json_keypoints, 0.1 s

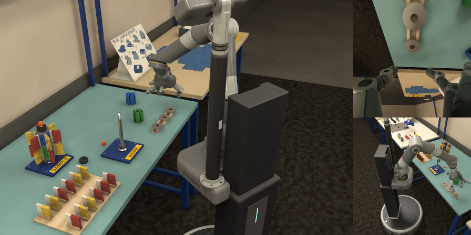R 612 -114 129, 31 -43 -85, 83 55 2, 72, tips 0 -49 176, 30 123 158, 0 46 178, -30 123 159. Base. Camera -800 831 986, 70 -49 -51, -58 -82 -1
{"arm": {"points": [574.4, -62.1, 230.5, 573.3, -139.5, 128.0, 649.9, -89.0, 130.1], "thumb": [0.0, -48.9, 176.1], "index": [30.3, 123.4, 158.2], "middle": [0.0, 46.2, 178.0], "ring": [-30.3, 122.7, 158.8]}, "base": [0.0, 0.0, 0.000]}

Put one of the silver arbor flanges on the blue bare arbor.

{"arm": {"points": [574.4, -62.1, 210.6, 573.3, -139.5, 108.1, 650.0, -88.9, 110.2], "thumb": [0.0, -48.6, 176.1], "index": [30.3, 124.8, 156.7], "middle": [0.0, 46.6, 178.1], "ring": [-30.3, 124.4, 157.2]}}
